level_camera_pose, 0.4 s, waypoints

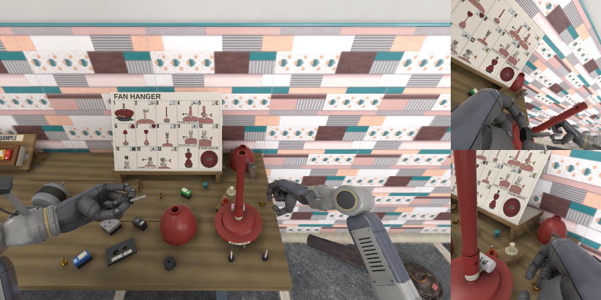R 142 516 417, -50 86 3, -28 -19 94, 7, tips 17 31 107, 18 63 108, 7 43 74, -10 40 66, -21 39 60. L -201 358 296, 99 14 -2, 1 -17 -98, 5, tips 18 -32 107, 19 -60 108, 6 -45 63, -10 -42 56, -22 -41 51. Base. Head 0 36. Camera 1378, 0 59 81, 100 0 0
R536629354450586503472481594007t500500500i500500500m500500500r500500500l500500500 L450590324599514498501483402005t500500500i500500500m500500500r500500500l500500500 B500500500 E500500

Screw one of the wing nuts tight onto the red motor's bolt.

R535632358463593506467481592007 L450590324599514498501483402000t503484492i503517489r500499499
